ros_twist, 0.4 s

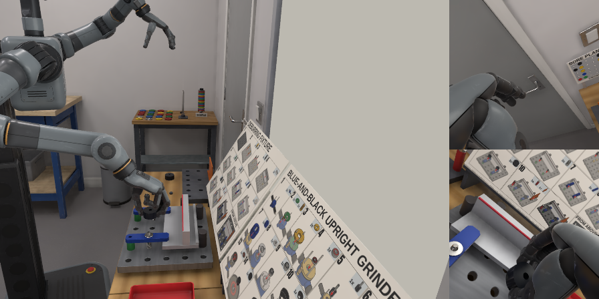R 325 -573 941, 0 -2 -100, 96 -28 0, 31, tips 17 22 123, 26 69 124, 6 70 124, -14 42 57. L 511 33 1384, 0 0 -100, -100 0 0, 96, tips 17 13 122, 29 -106 123, 6 -107 125, -18 -107 121. Base. Camera 159 -1385 1412, 41 85 -32, 91 -42 4

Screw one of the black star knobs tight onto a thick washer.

right_twist: {linear: {x: -0.035, y: -0.094, z: -0.031}, angular: {x: 0.00, y: 0.00, z: -0.05}}
right_gripper: {position: 0.016}
right_thumb: {thumb_x: 0.000, thumb_y: 0.000, thumb_z: 0.000}
right_index: {index_x: 0.000, index_y: 0.000, index_z: 0.000}
right_middle: {middle_x: 0.000, middle_y: 0.000, middle_z: 0.000}
right_ring: {ring_x: 0.000, ring_y: 0.000, ring_z: 0.000}
left_twist: {linear: {x: 0.000, y: 0.000, z: 0.000}, angular: {x: 0.00, y: 0.00, z: 0.00}}
left_gripper: {position: 0.096}
left_thumb: {thumb_x: 0.000, thumb_y: 0.000, thumb_z: 0.000}
left_index: {index_x: 0.000, index_y: 0.000, index_z: 0.000}
left_middle: {middle_x: 0.000, middle_y: 0.000, middle_z: 0.000}
left_ring: {ring_x: 0.000, ring_y: 0.000, ring_z: 0.000}
cmd_vel: {linear: {x: 0.000, y: 0.000}, angular: {z: 0.000}}
